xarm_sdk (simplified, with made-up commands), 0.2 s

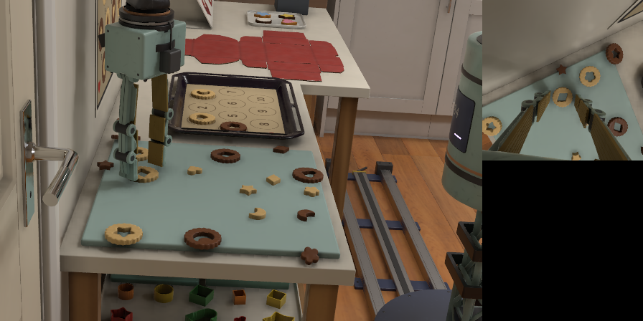R 793 342 846, 0 0 -100, -54 -84 0, 67. Camera 685 1638 1399, -4 -92 -39, -100 2 7
arm.set_servo_cartesian([792.7, 342.5, 846.3, 179.9, 0.1, -32.5])
arm.set_gripper_position(323)

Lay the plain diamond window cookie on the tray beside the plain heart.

arm.set_servo_cartesian([792.6, 342.5, 840.3, 179.9, 0.1, -32.5])
